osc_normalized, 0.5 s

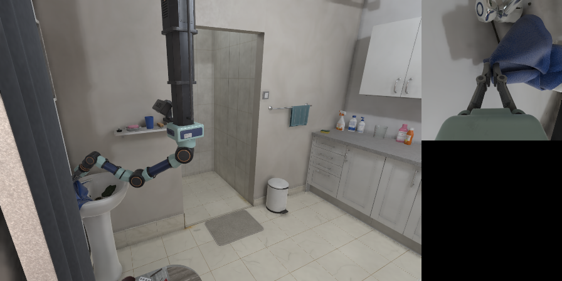R 447 599 979, 47 55 -69, -44 -53 -72, 4. Base. Camera -1069 596 1630, 76 -57 -30, -60 -80 0

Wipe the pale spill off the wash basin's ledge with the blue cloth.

[0.000, -0.090, 0.673, 0.000, 0.000, 0.000, 1.00, 0.000, 0.000, 0.000]
